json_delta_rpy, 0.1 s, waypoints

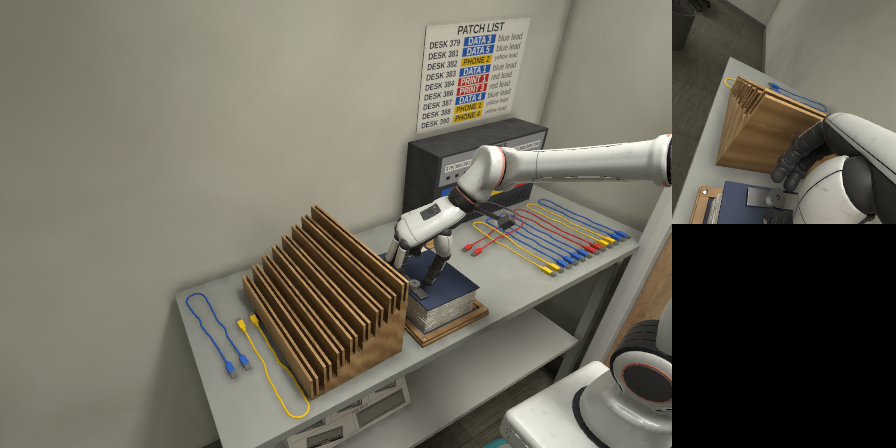R 443 230 124, 2 1 -100, 36 93 2, 33, tips 21 40 177, 33 94 178, 9 94 178, -14 57 94, -30 56 84. Base. Camera -99 695 705, 76 -37 -53, -45 -89 -1

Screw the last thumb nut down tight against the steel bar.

{"arm": {"position": {"x": 1.4, "y": -1.6, "z": 0.1}, "rotation": {"roll": 0.5, "pitch": 0.6, "yaw": 26.6}, "thumb": {"thumb_x": -0.1, "thumb_y": 0.1, "thumb_z": 0.0}, "middle": {"middle_x": 0.0, "middle_y": 0.2, "middle_z": 0.1}, "ring": {"ring_x": -0.1, "ring_y": 0.0, "ring_z": 0.1}, "little": {"little_x": 0.3, "little_y": 0.0, "little_z": 0.0}}, "base": {"forward": 0.0, "left": 0.2, "turn_left": 0.0}}
